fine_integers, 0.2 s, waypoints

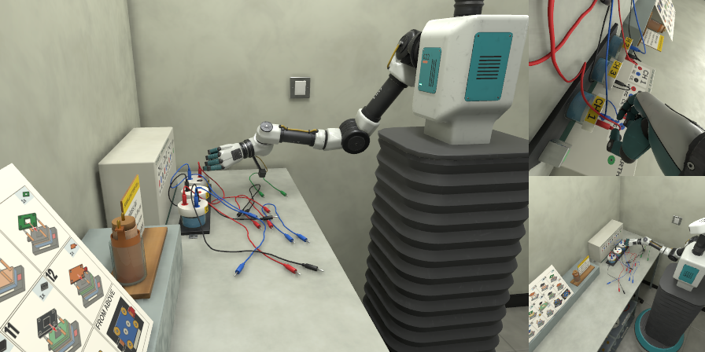R 658 -337 114, 91 -31 -28, 34 94 5, 9, tips 18 30 106, 18 64 108, 6 43 74, -10 40 64, -21 39 59. Base. Camera 614 935 512, -12 -94 -33, -99 13 0
65774,-33698,11387,3518,18225,-1954,851,1763,3020,10633,1772,6402,10784,615,4340,7411,-1004,4008,6423,-2129,3927,5926,0,0,0

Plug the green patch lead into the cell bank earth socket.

62192,-32969,14246,3738,19193,-608,1298,1762,2680,10652,1759,6622,10768,651,4349,7402,-1006,4005,6565,-2110,3861,5956,-6,7,2
